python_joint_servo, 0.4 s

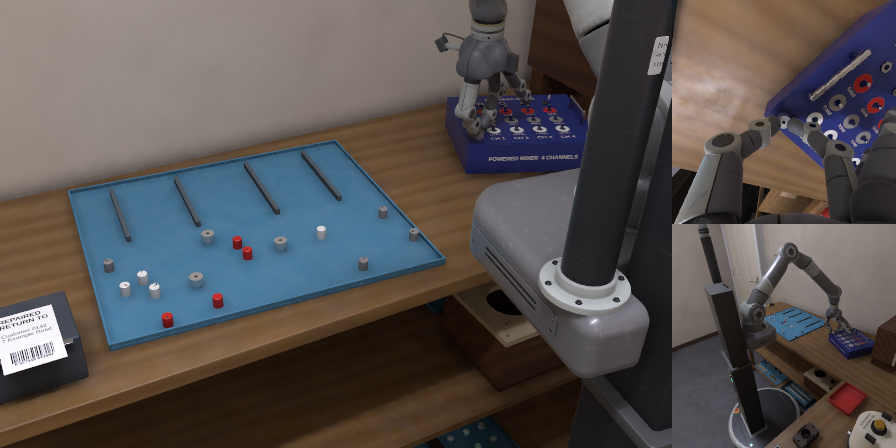R joints -10 41 -26 101 10 48 22, 614 -103 903, 2 -4 -100, 49 -87 5, 8, tips 0 -17 176, 30 125 156, 0 14 178, -30 124 158. Torso joints 787. Base. Camera -567 600 1549, 79 -28 -55, -33 -94 0
arm.servo_j([-0.179, 0.716, -0.447, 1.769, 0.167, 0.829, 0.380])
arm.gripper.move(0.008)
arm.move_thumb(0.000, -0.017, 0.176)
arm.move_index(0.030, 0.125, 0.156)
arm.move_middle(0.000, 0.014, 0.178)
arm.move_ring(-0.030, 0.124, 0.158)
torso.move(0.787)
base.move(0.000, 0.000, 0.000)

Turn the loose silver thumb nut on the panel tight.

arm.servo_j([-0.360, 0.838, -0.713, 1.719, 0.375, 0.994, 1.117])
arm.move_middle(0.000, 0.015, 0.178)
arm.move_ring(-0.030, 0.125, 0.157)
